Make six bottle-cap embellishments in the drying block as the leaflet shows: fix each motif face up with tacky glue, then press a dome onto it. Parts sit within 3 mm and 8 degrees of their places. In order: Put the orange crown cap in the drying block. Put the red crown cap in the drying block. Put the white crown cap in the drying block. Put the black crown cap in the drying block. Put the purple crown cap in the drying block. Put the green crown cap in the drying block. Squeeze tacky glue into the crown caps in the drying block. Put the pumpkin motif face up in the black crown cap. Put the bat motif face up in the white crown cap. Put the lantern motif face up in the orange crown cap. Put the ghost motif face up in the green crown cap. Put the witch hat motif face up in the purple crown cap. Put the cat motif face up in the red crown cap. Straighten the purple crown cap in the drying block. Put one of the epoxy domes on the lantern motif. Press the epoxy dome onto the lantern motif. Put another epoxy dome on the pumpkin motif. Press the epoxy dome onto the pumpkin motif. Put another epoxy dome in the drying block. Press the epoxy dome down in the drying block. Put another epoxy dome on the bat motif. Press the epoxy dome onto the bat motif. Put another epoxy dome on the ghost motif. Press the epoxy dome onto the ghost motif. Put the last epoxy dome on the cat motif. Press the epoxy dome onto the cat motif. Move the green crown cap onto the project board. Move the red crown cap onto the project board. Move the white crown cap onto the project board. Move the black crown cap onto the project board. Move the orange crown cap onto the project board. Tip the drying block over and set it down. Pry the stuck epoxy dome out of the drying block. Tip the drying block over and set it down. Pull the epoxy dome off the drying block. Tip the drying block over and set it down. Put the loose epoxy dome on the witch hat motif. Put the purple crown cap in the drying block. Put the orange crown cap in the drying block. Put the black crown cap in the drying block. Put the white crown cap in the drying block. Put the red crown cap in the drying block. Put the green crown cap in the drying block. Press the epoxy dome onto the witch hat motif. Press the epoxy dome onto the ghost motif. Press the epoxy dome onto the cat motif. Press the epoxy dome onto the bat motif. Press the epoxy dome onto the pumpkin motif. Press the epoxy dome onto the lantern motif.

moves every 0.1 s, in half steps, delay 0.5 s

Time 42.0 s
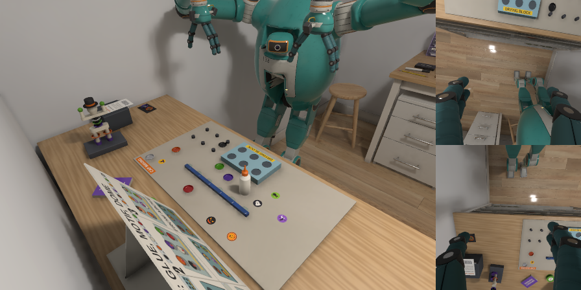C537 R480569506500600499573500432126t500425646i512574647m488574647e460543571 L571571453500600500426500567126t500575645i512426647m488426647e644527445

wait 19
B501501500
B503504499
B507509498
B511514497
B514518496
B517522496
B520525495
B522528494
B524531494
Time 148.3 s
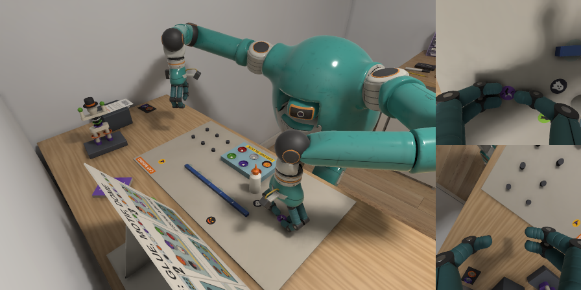C537 R460610467500600500483500401047t500467629i512532630m488532630e466566540 L535640354500600499441500581017t500517627i512483628m488483628e608573340

L500476500
L501468499500502500500
L501478499
hold
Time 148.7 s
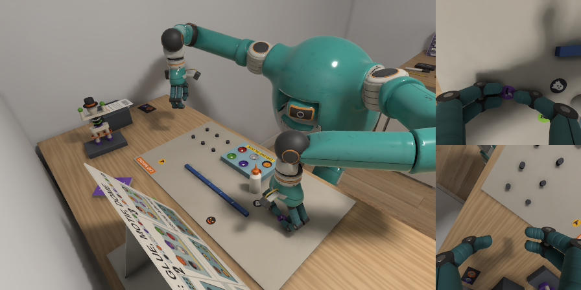C537 R459611467500600500483500401047t500467629i512532630m488532630e466566540 L535639354501600500441500581016t500516628i512483630m488483630e608573340

hold
L500500500
Lt500497500i500503500m500503500
Li500502499m500502499
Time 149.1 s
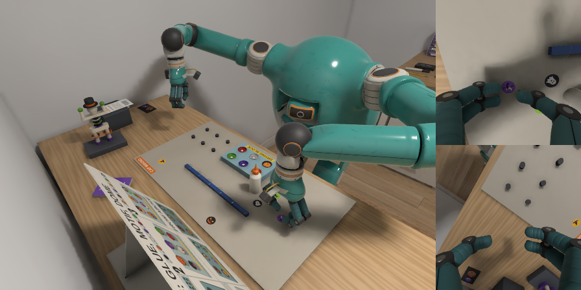C537 R459610467500600500483500401047t500467629i512532630m488532630e466566540 L535634354500600500442500581022t500520629i512481631m488481631e608571340

Li500503500m500503500
Li500501500m500501500
hold
Lt500499500i500501500m500501500
Lt500501500i500500501m500500501
Lt500499499i500502499m500502499
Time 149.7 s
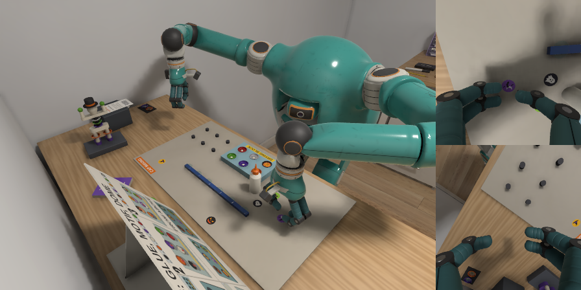C537 R459610467500600500483500401047t500467629i512532630m488532630e466566540 L535634354500600500442500581017t500517629i512483630m488483630e608571340

Lt500500501i500501500m500501500
L500502500t500503501i500497500m500497500
L499514501
L499524501
L500522500500500503500t500501500
L500516500
L500516500
L500516500
L500512500
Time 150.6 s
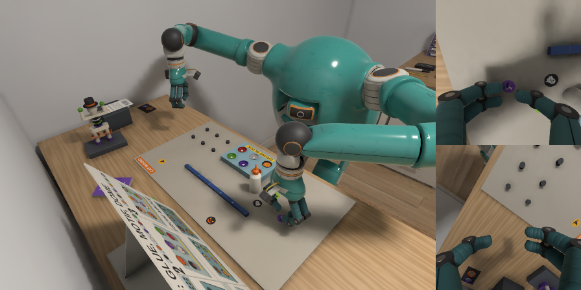C537 R459610467500600500483500401047t500467629i512532630m488532630e466566540 L535636354501600500442500581020t500519630i512482631m488482631e608572340

hold
hold
L500514500t500495501i500504501m500504501
L500516500
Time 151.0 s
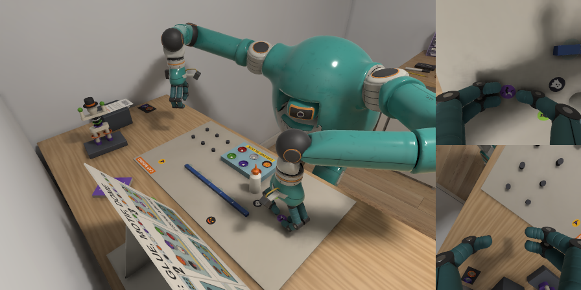C537 R460610467500600500483500401047t500467629i512532630m488532630e466566540 L535639354499600500442500581021t500520630i512482631m488481630e608574340

L501518499
L501520499t500500499i500501500m500501500
Lt500498498i500502499m500502499
hold
L500520500
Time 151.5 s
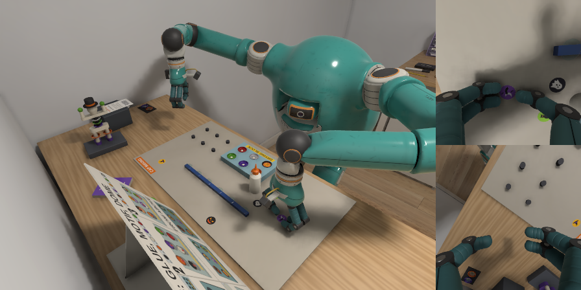C537 R460610467500600500483500401047t500467629i512532630m488532630e466566540 L534639354499600500442500581019t500518629i512482630m488482630e608574340

Le497500500
hold
hold
L500504500
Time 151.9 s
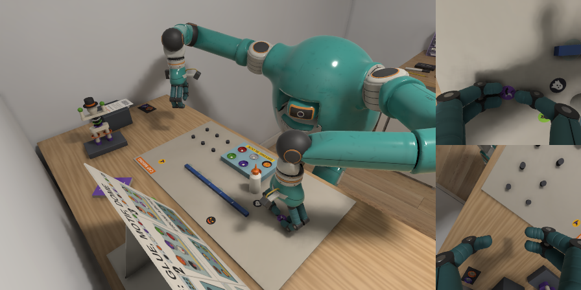C537 R460610467500600500483500401047t500467629i512532630m488532630e466566540 L534640354499600500442500581018t500518628i512483629m488483629e608574340

L500490500t500498501m500501501
L500484500501500499500
L500480500t500499500i500501500
L500488500
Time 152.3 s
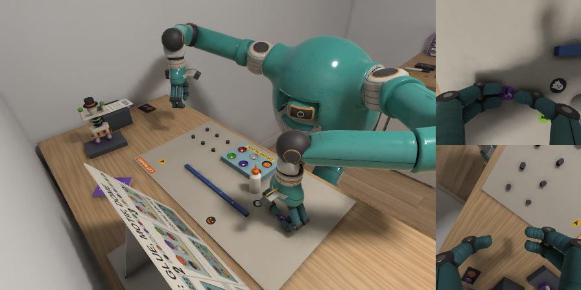C537 R460610467500600500483500401047t500467629i512532630m488532630e466566540 L534640354499600499442500581018t500518628i512483629m488483628e608573340

hold
hold
L500486500
L503470503500498500500
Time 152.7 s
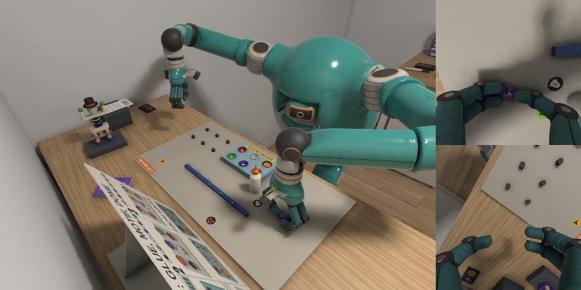C537 R459610467500600500483500401047t500467629i512532630m488532630e466566540 L535637354500600500442500581017t500517629i512483630m488483630e608572340

L509464517500486500500m500501500
L517468535500468500500
L526480560500444500500
L535494582500422497500e506484503
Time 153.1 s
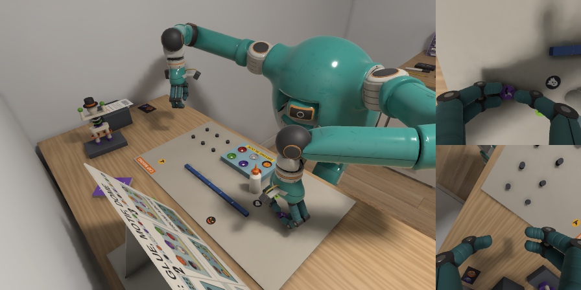C537 R459610467500600500483500401047t500467629i512532630m488532630e466566540 L535635354500600500442500581017t500517629i512483630m488483630e608571340

L533500591500412497500e493480504
L523500590501410499500
L510502589501408499500
L496502586501406499500
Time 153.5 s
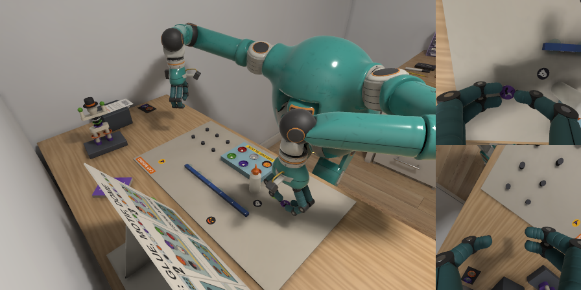C537 R459610467500600500483500401047t500467629i512532630m488532630e466566540 L538629361499600500424499565017t500517629i512483630m488483630e611568340

L480500583500406500500
L462500582500404500500e410486526
L445500582500400500500e401484533
L430502577500400500500e395488544
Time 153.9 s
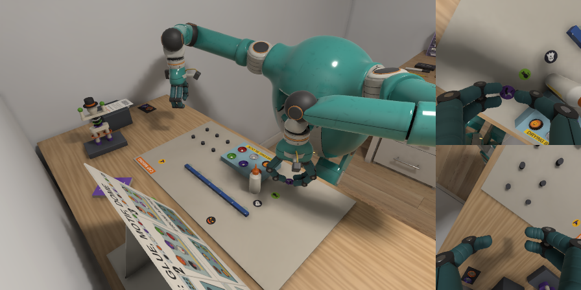C537 R459610467500600500483500401047t500467629i512532630m488532630e466566540 L543629381500600500400500503017t500517629i512483630m488483630e606565341

L427502569500406500500e404488550
L442500553500430500500
L463500531500456500500
L483502512501480501500
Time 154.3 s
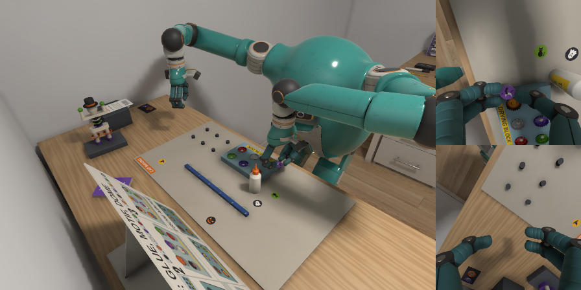C537 R459610467500600500483500401047t500467629i512532630m488532630e466566540 L535629400500600499423499436017t500517629i512483630m488483630e587562347

L496500504501494501500
hold
hold
L501512499500506500500
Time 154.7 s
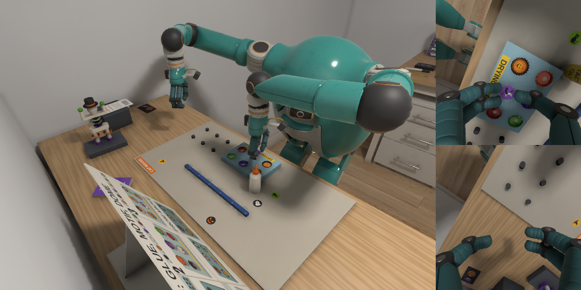C537 R459610467500600500483500401047t500467629i512532630m488532630e466566540 L523629411501600499466499406017t500517629i512483630m488483630e571560356

L501522499501510501500
L501520499
L500512497500502500500
L500506500
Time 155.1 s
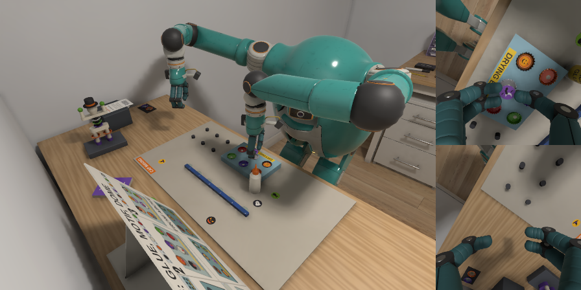C537 R459610467500600500483500401047t500467629i512532630m488532630e466566540 L522629412500600500469500405017t500517629i512483630m488483630e571560356

hold
hold
hold
hold
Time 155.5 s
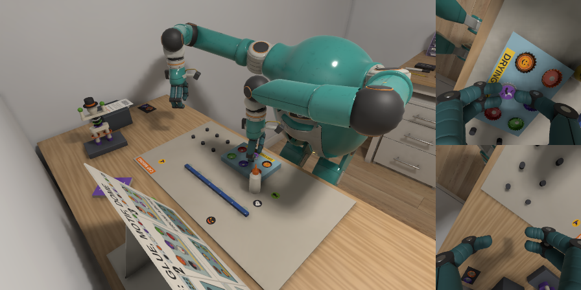C537 R459610467500600500483500401047t500467629i512532630m488532630e466566540 L522633412500600500465500406017t500517629i512483630m488483630e571563355

Lt500499500i500501500m500501500
Lt500502500i500498500m500498500
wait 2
L500498500t500502500
L500492500
L500484500
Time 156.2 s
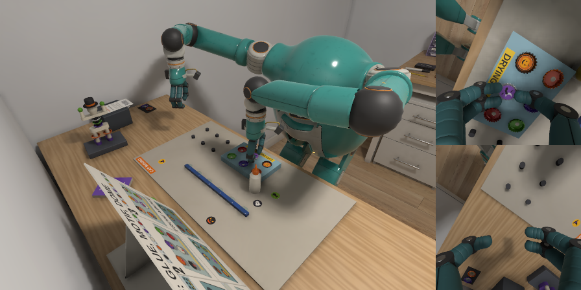C537 R459610467500600500483500401047t500467629i512532630m488532630e466566540 L522633412500600500465500406017t500517629i512483630m488483630e570563355

L500484500
hold
hold
hold
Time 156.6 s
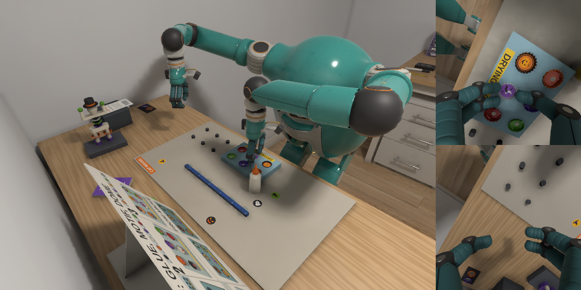C537 R459610467500600500483500401047t500467629i512532630m488532630e466566540 L522632412500600500465500406022t500520629i512481630m488481630e570563355

L487494488500510500500t500499500
L472488474500522500500t500498500i500501500m500501500
L450490454500540500500t500499500i500500501m500500501
L434498436500556500500t500498500i500501500m500501500
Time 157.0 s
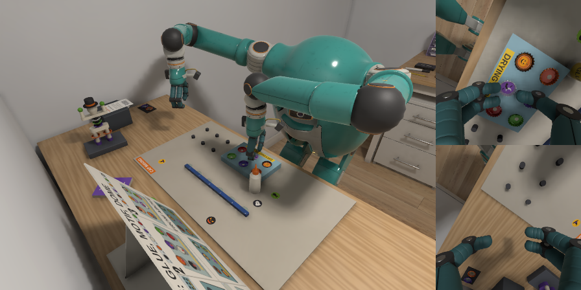C537 R459610467500600500483500401047t500467629i512532630m488532630e466566540 L522630412500600500465500406022t500520629i512481630m488481630e571562355

L428502422500564500500
L429500415499566501500
L435500409499568501500t500499500i500503500m500503500
L442500407499568501500i500501500m500501500
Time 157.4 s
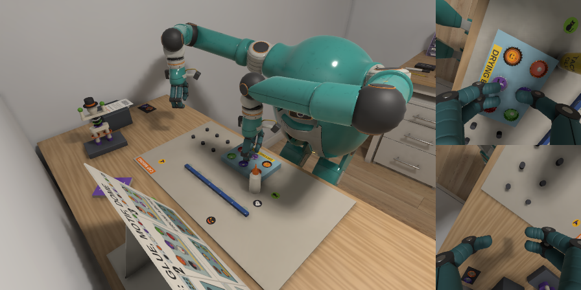C537 R460610467500600500483500401047t500467629i512532630m488532630e466566540 L516628406500600500449500414020t500519629i512481630m488481630e571563355

L450504401500570503500i500501500m500501500
L457510397499568501500
L463518397499566501500i500501500m500501500
L467524403499562501500
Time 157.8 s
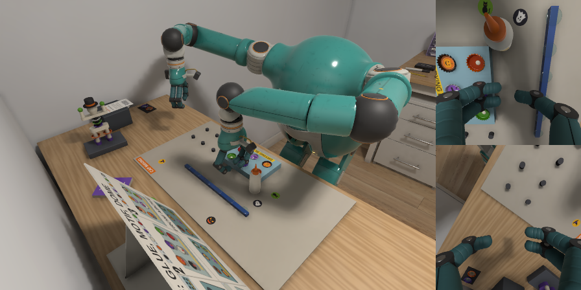C537 R459610467500600500483500401047t500467629i512532630m488532630e466566540 L501628387501600500415501448018t500517629i512482630m488482630e569568355

L479522426499548501500
L489514454499530501500t500499500i500501500m500501500
L494506480499514501500
L497502494
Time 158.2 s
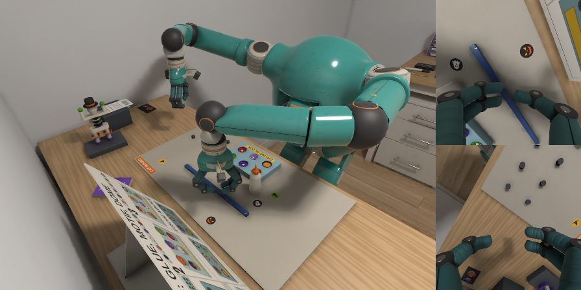C537 R459610467500600500483500401047t500467629i512532630m488532630e466566540 L493630368501600500401501490017t500517629i512483630m488483630e567571356

L499500499499502501500
hold
hold
L500512500t500504500i500497500m500497500
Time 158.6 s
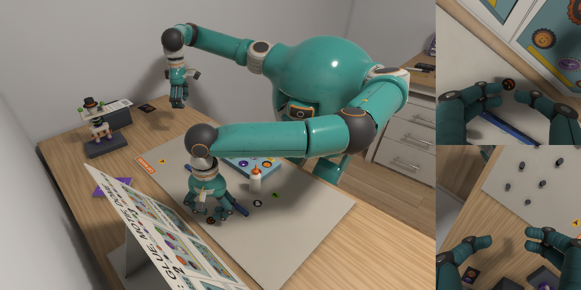C537 R459610467500600500483500401047t500467629i512532630m488532630e466566540 L489634354501600501402500521015t500516629i512485630m488484630e563576358

L501524501499500501500
L501524501t500503500
L500514500
L500514500
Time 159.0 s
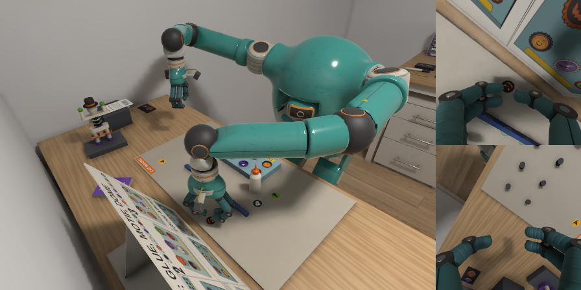C537 R459610467500600500483500401047t500467629i512532630m488532630e466566540 L489634354500600500402500522015t500516629i512485630m488484630e563576358

L500516500
L500512500
Lm500500501
Lt500500501i500499501
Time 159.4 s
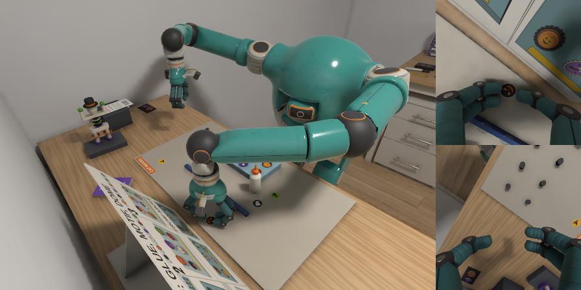C537 R459610467500600500483500401047t500467629i512532630m488532630e466566540 L489638354499600499402500522021t500520629i512482630m488482630e564578357

hold
Lt500496501i500503501m500503501
L500514500i500504501m500504501
L500518500
L500522500t500500499i500501500m500500501
Lt500498499i500501500m500501500
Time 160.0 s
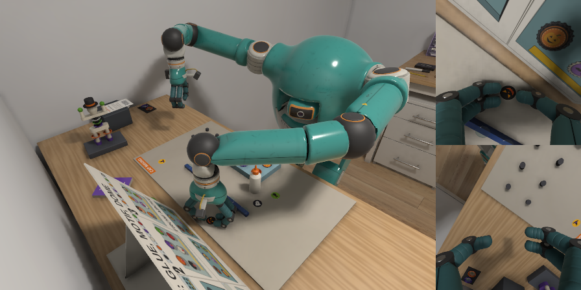C537 R460610467500600500483500401047t500467629i512532630m488532630e466566540 L489639354499600499402499522021t500520629i512482630m488481630e564578357

L500522500i500502500m500502500
L500522500i500502500
hold
hold
L500506500m500501501
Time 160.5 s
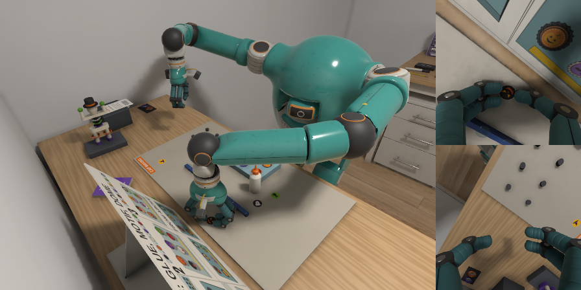C537 R460610467500600500483500401047t500467629i512532630m488532630e466566540 L489639354499600499402499522017t500518629i512483630m488483630e564578357

L500492500i500501501
L499474501t500499500
L500456503501502501500t500499500
L505452510501514501500i500502499
L508458518500530500500e508472497
L513476536499556499500e510476495
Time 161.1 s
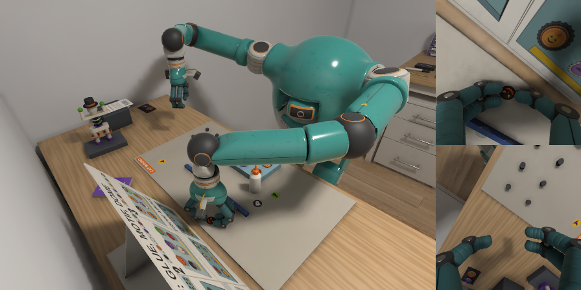C537 R459611467500600500483500401047t500467629i512532630m488532630e466566540 L489639354500600500402500522017t500517629i512483630m488483630e564578357

L520492552499582499500
L523500557500596500500i500501500
L527502559500600500500
L529502557500600497500
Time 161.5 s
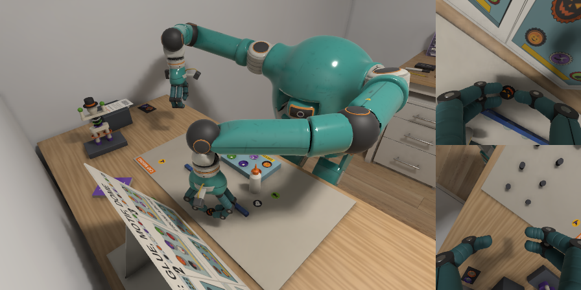C537 R459610467500600500483500401047t500467629i512532630m488532630e466566540 L490630356499600500406499533017t500517629i512483630m488483630e565573357

L533500556500602497500
L536500553501602499500
L540502548501600499500
L544502547501602499500
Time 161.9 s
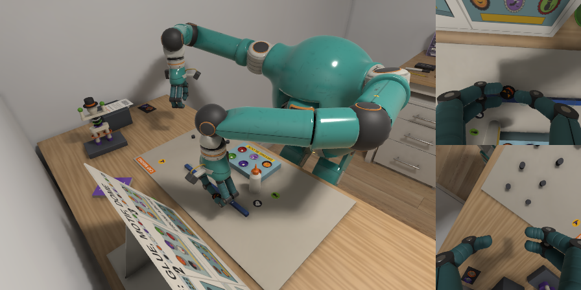C537 R459610467500600500483500401047t500467629i512532630m488532630e466566540 L494629368499600499447500585017t500517629i512483630m488483630e569572354

L547500544501602499500e519498488
L551500539499600499500e524496486
L552500538499600499500e524500486
L553500534501598499500e522502488
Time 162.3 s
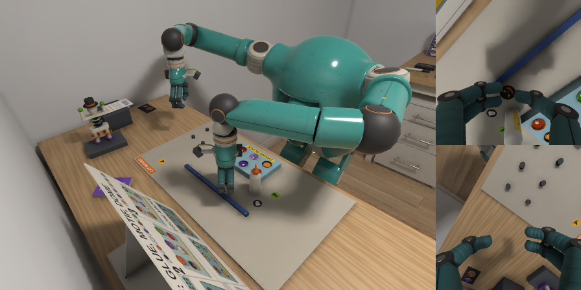C537 R459610467500600500483500401047t500467629i512532630m488532630e466566540 L502629380499600500522501598017t500517629i512483630m488483630e572572352

L551500531501592499500e521500489
L537502521501568499500
L523502513500542497500
L513500507500520497500
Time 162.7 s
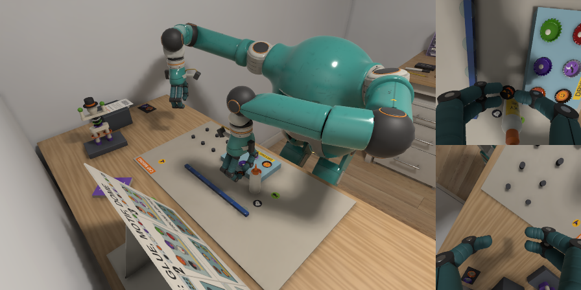C537 R459610467500600500483500401047t500467629i512532630m488532630e466566540 L512629388499600499578501563017t500517629i512483630m488483630e576572350

hold
L500500500
hold
L500502500500502500500
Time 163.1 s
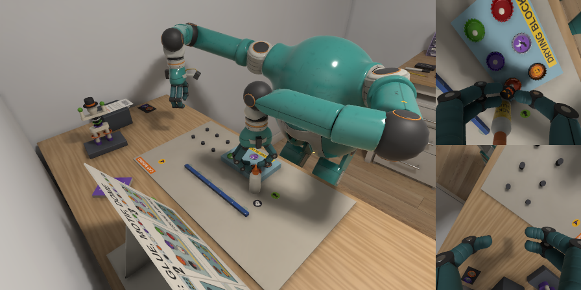C537 R459610467500600500483500401047t500467629i512532630m488532630e466566540 L521629393499600499600501505017t500517629i512483630m488483630e580572347

L501514499500508500500
L504524498503512500500
L503520500503508500500
L500512500
hold
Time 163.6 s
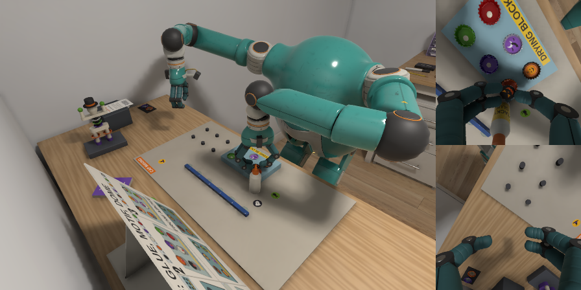C537 R459610467500600500483500401047t500467629i512532630m488532630e466566540 L522629394500600499600500503017t500517629i512483630m488483630e580572347

L500502500
hold
hold
hold
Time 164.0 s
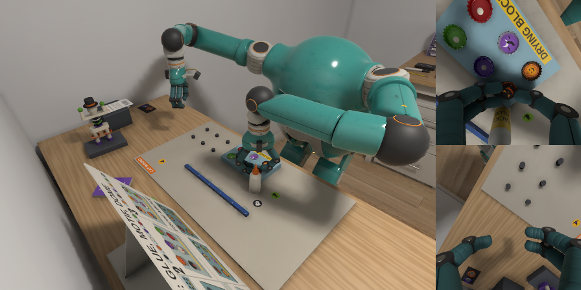C537 R459610467500600500483500401047t500467629i512532630m488532630e466566540 L522633394500600500600500496017t500517629i512483630m488483630e581575347

Lt500499500i500501500m500501500
Lt500502500i500498500m500498500
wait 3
Lt500501500i500499500
hold
